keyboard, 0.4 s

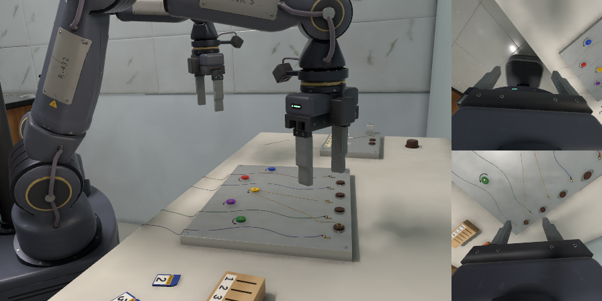R 136 197 561, 0 100 0, 79 0 61, 66. L -49 145 971, 0 100 0, 39 0 -92, 110. Camera 1096, -2 27 96, 100 6 0

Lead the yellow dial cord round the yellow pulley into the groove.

R> a12 r23 w17 z4
